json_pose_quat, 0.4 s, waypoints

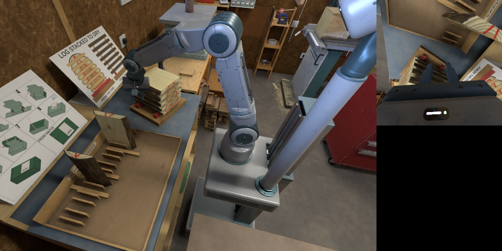R 565 -77 285, 21 -18 -96, 89 43 12, 34. Base. Camera 173 547 844, 14 -66 -73, -97 -23 2
{"arm": {"position": [0.565, -0.077, 0.285], "rotation": [0.140, 0.533, 0.834, -0.019], "gripper": 0.034}, "base": [0.000, 0.000, 0.000]}

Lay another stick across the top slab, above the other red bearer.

{"arm": {"position": [0.517, 0.061, 0.250], "rotation": [0.219, 0.357, 0.906, -0.056]}}
